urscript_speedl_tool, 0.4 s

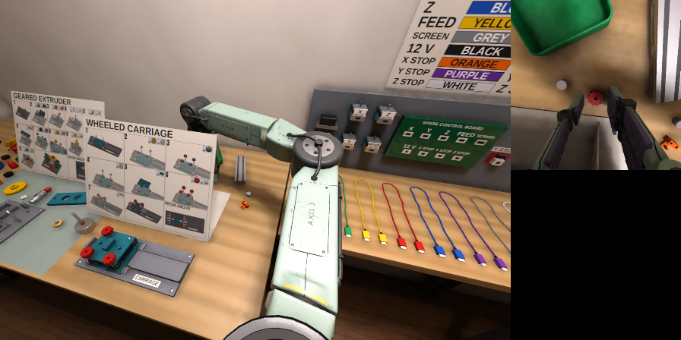R -167 488 539, 0 100 0, 99 0 -13, 36. Base. Camera 524, 0 65 76, 100 0 0

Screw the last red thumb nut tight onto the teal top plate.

speedl(in_tool([0.001, -0.001, 0.018, 0.00, 0.00, 0.00]), a=5)
rq_move(178)
set_base([0.000, 0.000, 0.000])
